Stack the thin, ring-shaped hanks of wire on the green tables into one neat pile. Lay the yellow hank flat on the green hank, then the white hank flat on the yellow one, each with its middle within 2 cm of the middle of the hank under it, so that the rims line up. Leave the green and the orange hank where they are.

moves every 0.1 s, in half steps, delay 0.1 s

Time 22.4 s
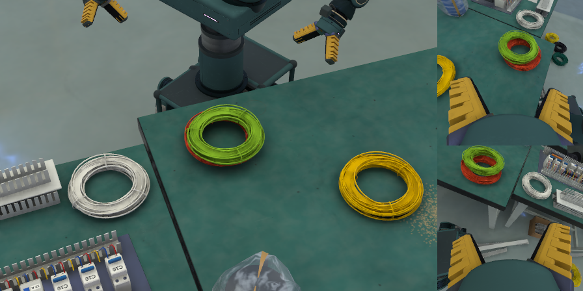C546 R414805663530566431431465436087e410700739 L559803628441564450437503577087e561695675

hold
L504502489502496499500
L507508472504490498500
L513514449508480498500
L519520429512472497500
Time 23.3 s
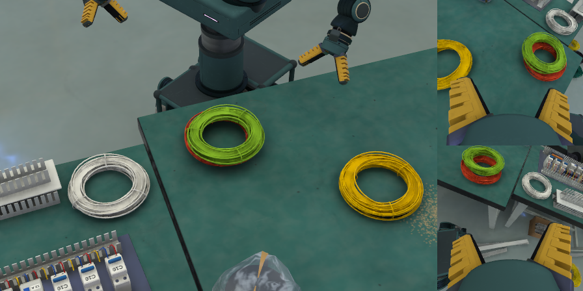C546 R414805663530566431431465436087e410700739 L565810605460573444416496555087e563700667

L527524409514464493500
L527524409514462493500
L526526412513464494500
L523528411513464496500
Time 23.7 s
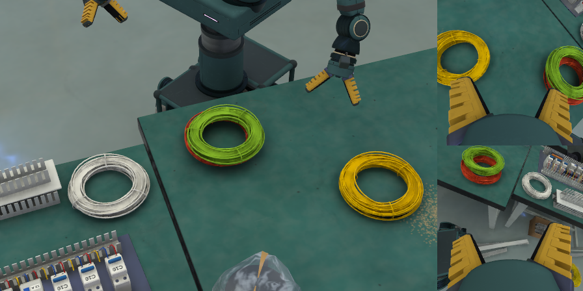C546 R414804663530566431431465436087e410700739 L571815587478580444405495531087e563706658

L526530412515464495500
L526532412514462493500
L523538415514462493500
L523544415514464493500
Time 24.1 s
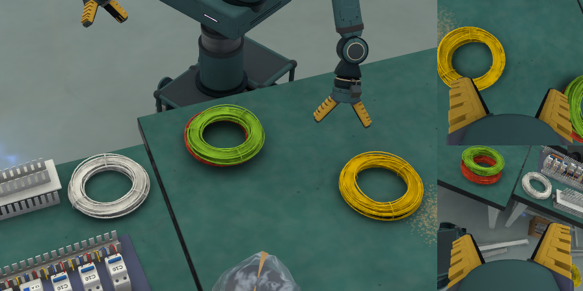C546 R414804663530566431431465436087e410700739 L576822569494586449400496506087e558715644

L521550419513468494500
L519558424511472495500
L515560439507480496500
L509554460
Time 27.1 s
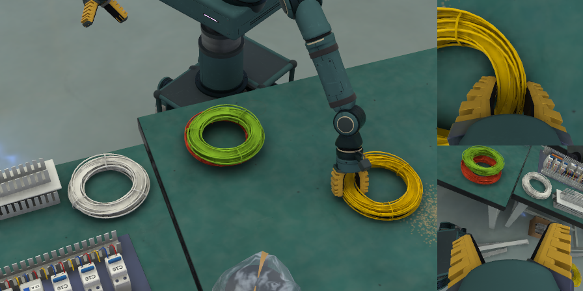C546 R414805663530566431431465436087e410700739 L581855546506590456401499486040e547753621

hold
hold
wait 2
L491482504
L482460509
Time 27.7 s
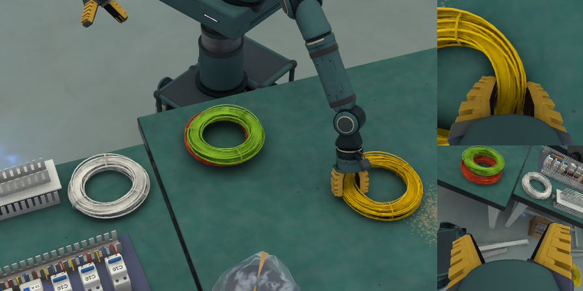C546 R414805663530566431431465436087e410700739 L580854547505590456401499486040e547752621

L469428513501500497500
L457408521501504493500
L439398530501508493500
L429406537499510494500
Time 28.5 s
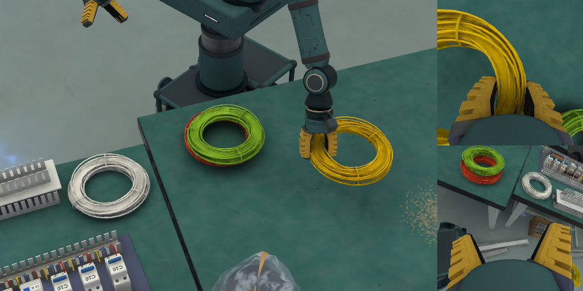C546 R414805663530566431431465436087e410700739 L553827559500590456400498495040e535720633

L397484553500514496500
L395490553500514496500
L392496553500514496500
L392496553500514496500
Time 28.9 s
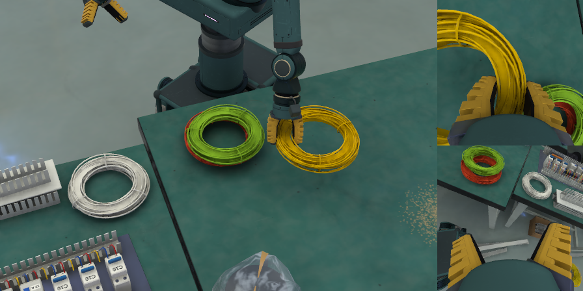C546 R414805663530566431431465436087e410700739 L531826569496589455400498504040e532713639

L398496552502512495500
L395496553500514496500
L395498553499514494500
L394498556499514494500
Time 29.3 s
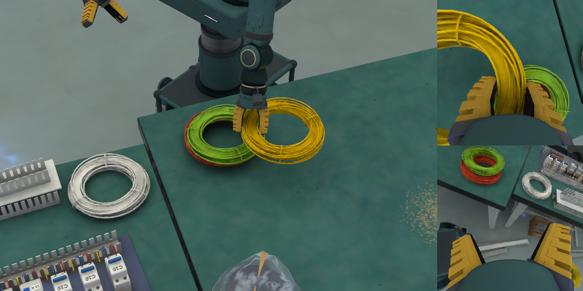C546 R414805663530566431431465436087e410700739 L510826579492589456401498513040e526709641

L397500554499512494500e435492512
L396502555500512496500e432496511
L405508551500510496500e435504507
L417514545500506496500e439512503
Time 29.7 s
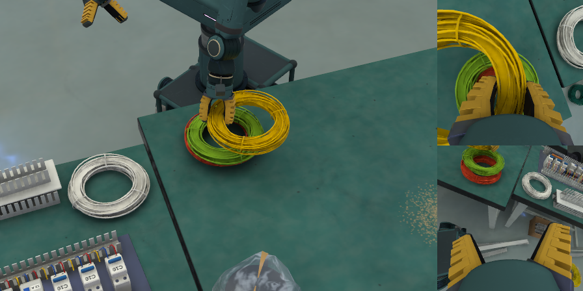C546 R414805663530566431431465436087e410700739 L489827589489590457402498520040e516708643

L437520535499504494500e447518497
L457520525e459518493
L482512513e473512495
L496502506e481504502
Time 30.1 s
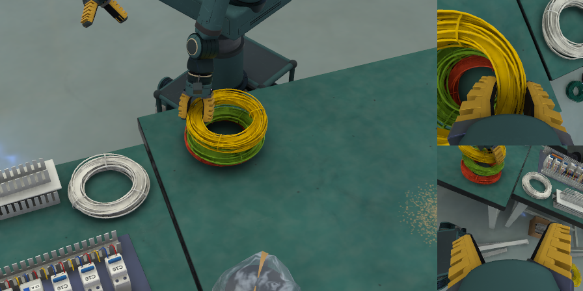C546 R413805663530566431431465436087e410700739 L478831593488590457402498522040e511711641

Le485500505
L504496505498500492500
hold
L502496504498500492500
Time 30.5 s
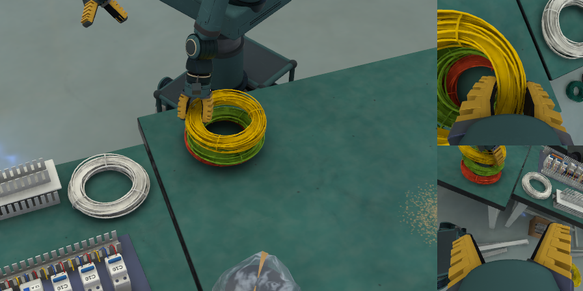C546 R414805663530566431431465436087e410700739 L478831593489590457402499522040e510712641

L502496504498500492500
hold
hold
hold
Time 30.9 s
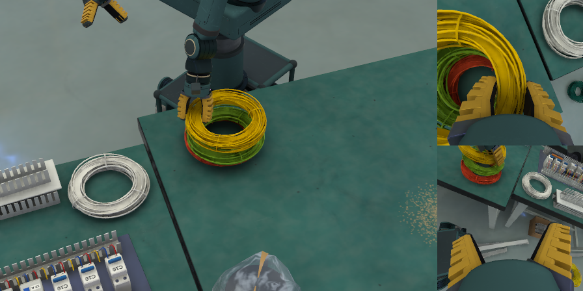C546 R414805663530566431431465436087e410700739 L478831593490590457402499521040e509711641

hold
L503498505
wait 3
L502508504
L501520502
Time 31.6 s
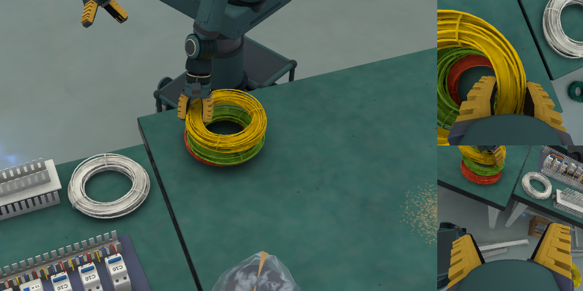C546 R414805663530566431431465436087e410700739 L478831593490590457402499521040e510712640

L501524502
L503518501
L502512504
L502506504
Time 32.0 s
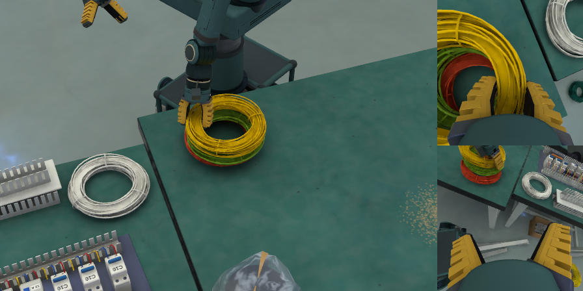C546 R414805663530566431431465436087e410700739 L478836593490589456402500521040e510716637

hold
hold
L501494502499500494500
hold
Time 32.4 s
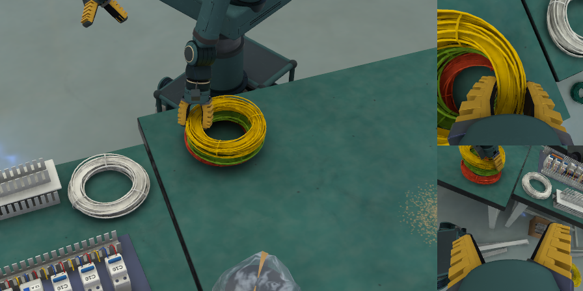C546 R414805663530566431431465436087e410700739 L478837593491589456402501522040e509716637

hold
hold
hold
L501500502500500500540
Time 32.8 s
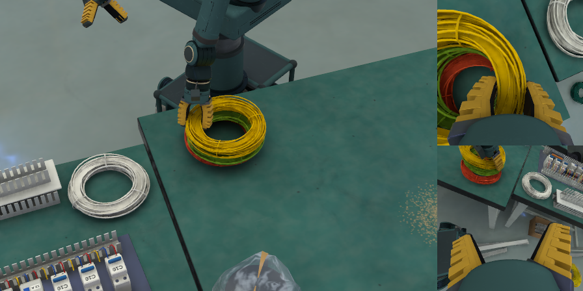C546 R414805663530566431431465436087e410700739 L478837593491589456402501521040e509716637

L501500502500500500540
L502502504499500498540
L499500503500500500540
L501500502500500500539
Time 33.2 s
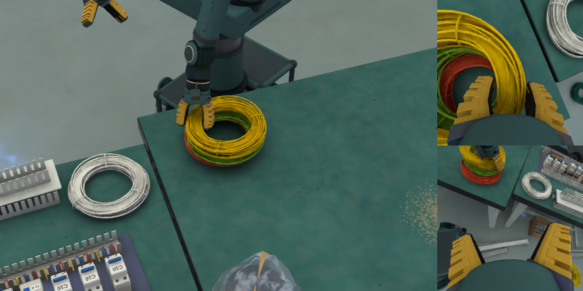C546 R413805663530566431431465436087e410700739 L478837593491589455402501521072e510716637

hold
hold
hold
hold
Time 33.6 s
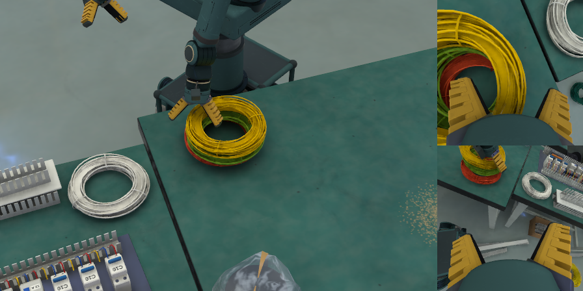C546 R414805663530566431431465436087e410700739 L478837593491589455402501522087e510716637

hold
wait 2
L497500499503500501500
L496498497
L497498499503500501500
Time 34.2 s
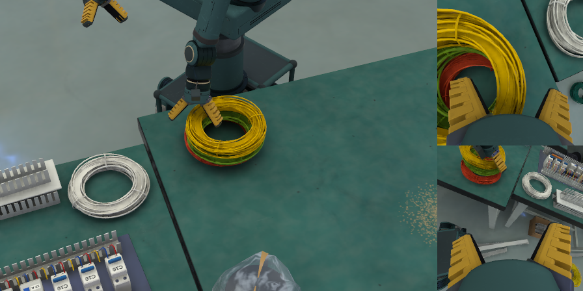C546 R414805663530566431431465436087e410700739 L478837593490589456402500522087e509716637

hold
hold
L503482501
L500460500500502500500
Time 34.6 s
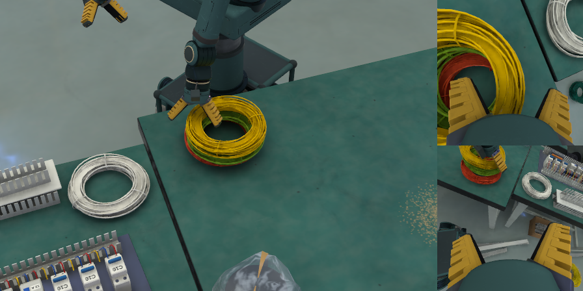C546 R414805663530566431431465436087e410700739 L478837593490590457402500521087e509716637

L493436490500504500500
L484428477499506498500
L467450456498512501500
L451480435496518502500
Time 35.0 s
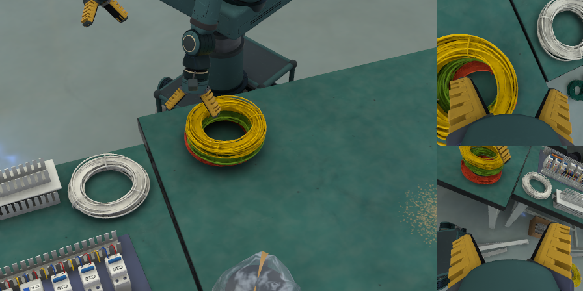C546 R414804663530566431431465436087e410700739 L475823589488589457404500526087e502707647

L442502422496520502500e365548524
L433506413496522502500e383564510
L432508411496524500500
L437512406496524502500
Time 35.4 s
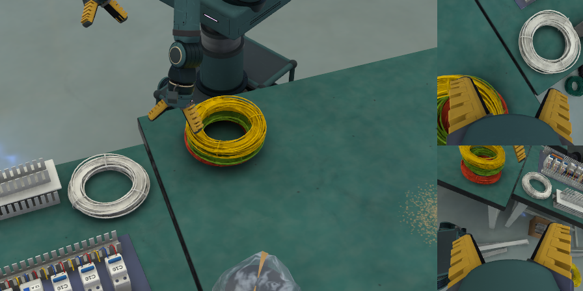C546 R413805663530566431431465436087e410700739 L462824571480588457409500541087e479719649

L437516406496524502500
L435520407496524502500
L437528413496522502500
L446540417496520502500
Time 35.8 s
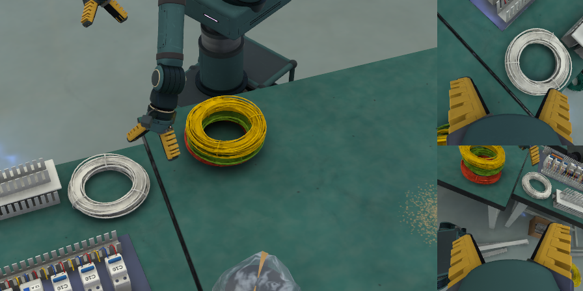C546 R413805663530566431431465436087e410700739 L448828553472587460418500557087e473737641

L456550432496514502500
L471552454
L486540476
L499520489
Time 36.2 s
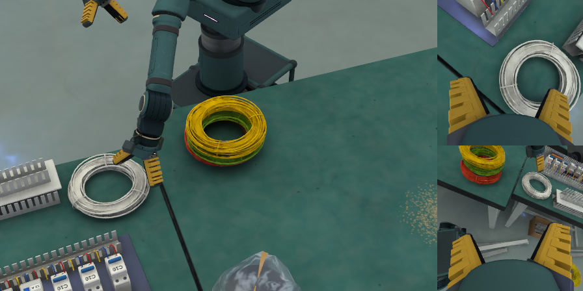C546 R413805663530566431431465436087e410700739 L441837543469587461422500562087e472755635

hold
hold
hold
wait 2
L502500499
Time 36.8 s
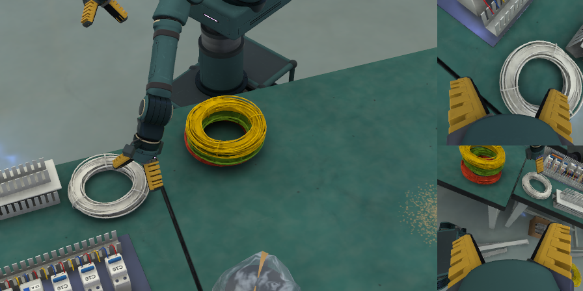C546 R414805663530566431431465436087e410700739 L442838542469586460421500562087e473755634

hold
L502500499
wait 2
L494520492
L486542485
L482564477
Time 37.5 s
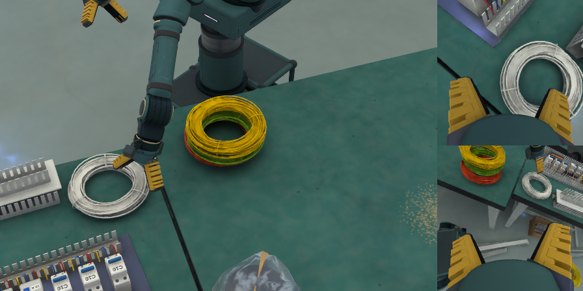C546 R414804663530566431431465436087e410700739 L441840541469587460421500561087e473761633

L482566477
L485560483
L488544488
L493524495
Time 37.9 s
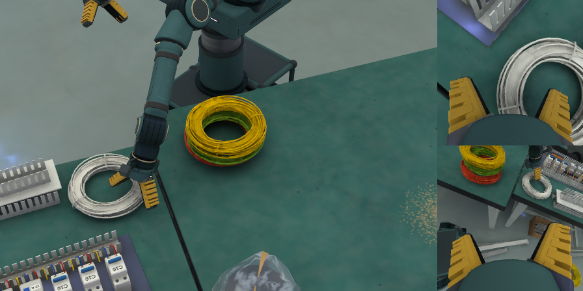C546 R414805663530566431431465436087e410700739 L438851537470587461421500562087e475775631

hold
hold
L500500500
hold
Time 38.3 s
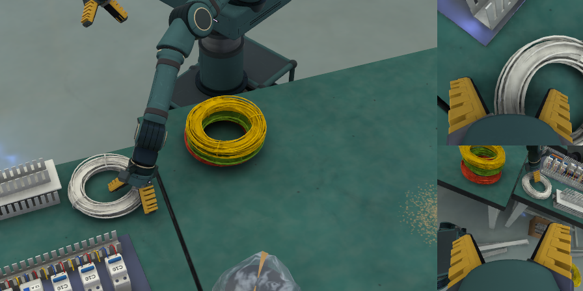C546 R414804663530566431431465436087e410700739 L437854537469586460421500561087e477779630

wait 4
L498500501
hold
hold
hold
L500500500500502500460
L500500500500502500460
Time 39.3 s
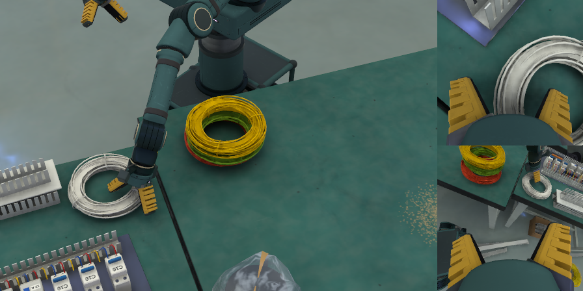C546 R414805663530566431431465436087e410700739 L437854537469586460421500562087e477780630

L500500500500500500460
hold
L500500500500500500460
L500500500500500500460
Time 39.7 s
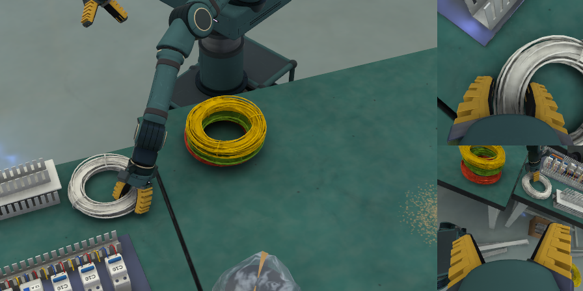C546 R414805663530566431431465436087e410700739 L437854537469586460422500562040e477780630

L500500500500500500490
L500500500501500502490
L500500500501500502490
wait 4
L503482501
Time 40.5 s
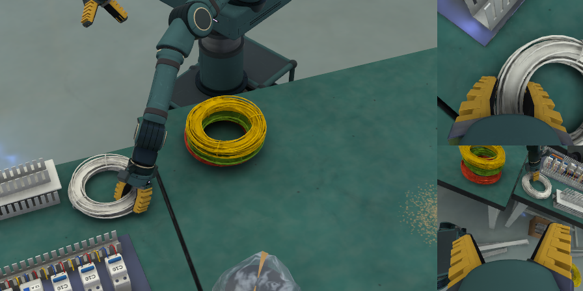C546 R414805663530566431431465436087e410700739 L437854537469586460421501562040e477779630

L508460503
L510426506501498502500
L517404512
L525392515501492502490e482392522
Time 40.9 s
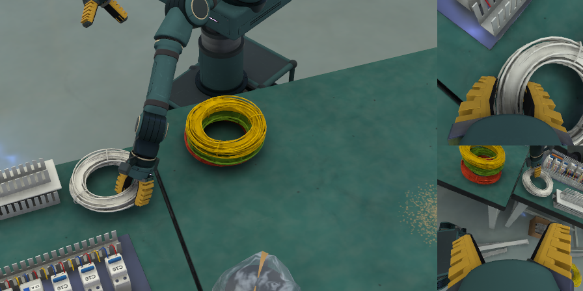C546 R414805663530566431431465436087e410700739 L439842538469586459421501561042e474765632

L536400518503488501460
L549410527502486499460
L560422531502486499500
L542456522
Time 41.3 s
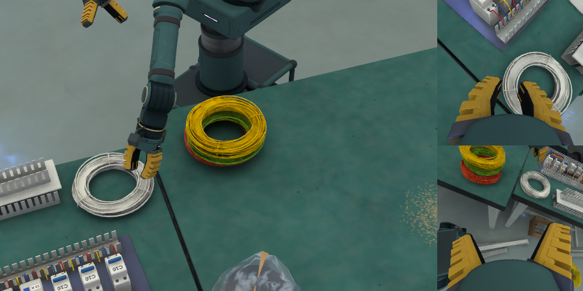C546 R414805663530566431431465436087e410700739 L448823543472586457416500554018e473743638

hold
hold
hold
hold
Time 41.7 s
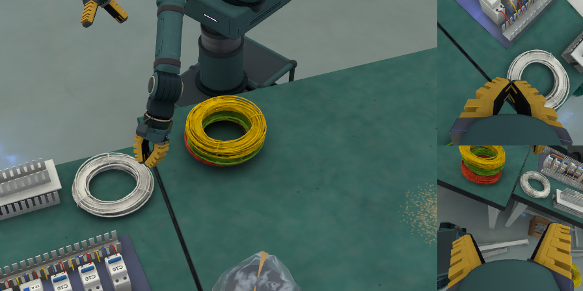C546 R413805663530566431431465436087e410700739 L450821544473586458415500553000e473740639

L494516501500504500540
L485536501500506500540
L476560501500510500540
L472566498500512500540
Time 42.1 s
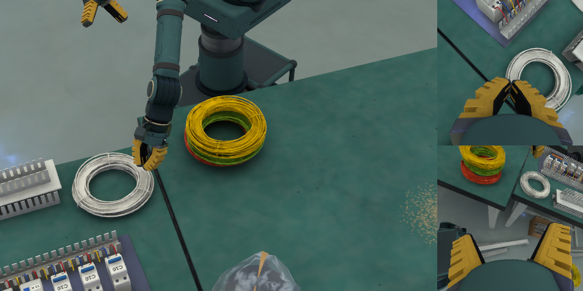C546 R414805663530566431431465436087e410700739 L447828544472586459417500556021e473744637

L478560495500508500540
L486544494500504500540
L494522496500500500528
hold
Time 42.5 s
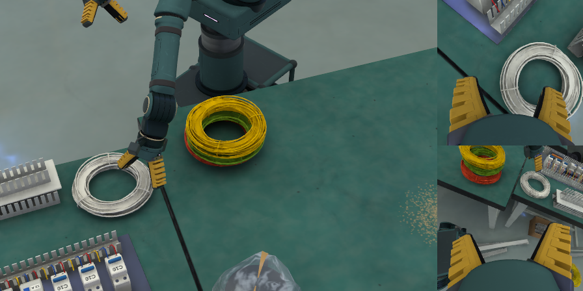C546 R414805663530566431431465436087e410700739 L444837543470587460420500560087e473753635

hold
hold
L495522494
L487544486
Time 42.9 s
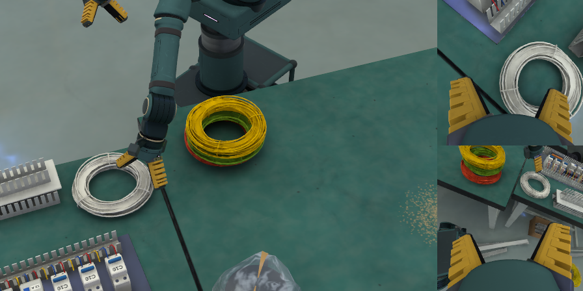C546 R414804663530566431431465436087e410700739 L444838543470587460419500559087e473754634

L484564481
L483566479
L488558484
L489544487
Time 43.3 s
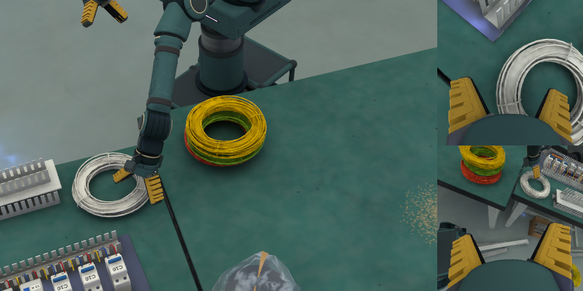C546 R414805663530566431431465436087e410700739 L441850539471587460420500559087e474766632

L494524492
L499508498498500501500
hold
L500498500
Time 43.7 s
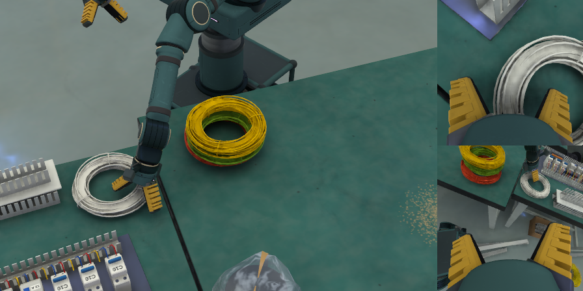C546 R414804663530566431431465436087e410700739 L440854538470586459420500559087e475774631

L500500500500500500460
L500502500500500500460
L500500500500500500460
hold
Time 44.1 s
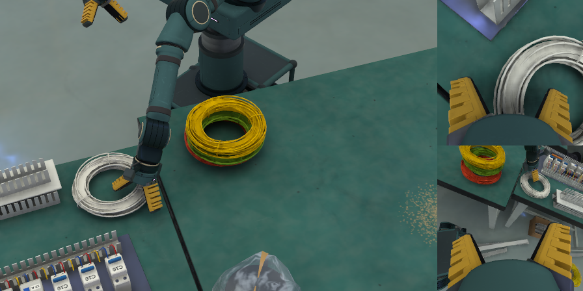C546 R414805663530566431431465436087e410700739 L440854538470586459420500559073e475774631

L500500500500500500460
L500500500500500500460
L500500500500500500490
L500500500500500500490
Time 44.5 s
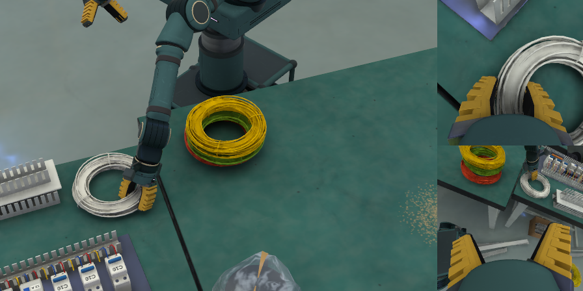C546 R414805663530566431431465436087e410700739 L440854538470586459420500559039e475774631

L500500500500500500490
hold
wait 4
L503482501
L506460504
